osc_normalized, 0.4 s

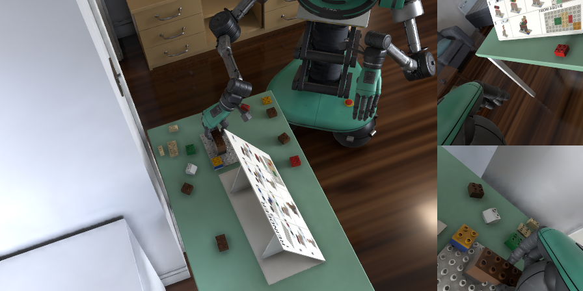R 720 -301 63, 1 0 -100, 60 -80 0, 15, tips 15 26 124, 15 66 125, 6 45 63, -10 43 56, -22 42 51. L 543 156 150, 0 0 -100, -100 0 0, 96, tips 15 12 123, 21 -106 124, 4 -106 125, -13 -107 122, -28 -104 102. Base. Camera 1627 89 1546, -49 -21 -84, -27 96 -8

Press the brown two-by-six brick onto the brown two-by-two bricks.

[-0.006, 0.001, 0.049, 0.000, 0.000, 0.000, 0.60, -0.007, -0.095, 0.020, -0.014, 0.090, 0.020, 0.000, 0.000, 0.000, 0.000, 0.000, 0.000, 0.000, 0.000, 0.000, 0.000, 0.000, 0.000, 0.000, 0.000, 0.000, -1.00, 0.000, 0.000, 0.000, 0.000, 0.000, 0.000, 0.000, 0.000, 0.000, 0.000, 0.000, 0.000, 0.000, 0.000, 0.000, 0.000, 0.000, 0.000]
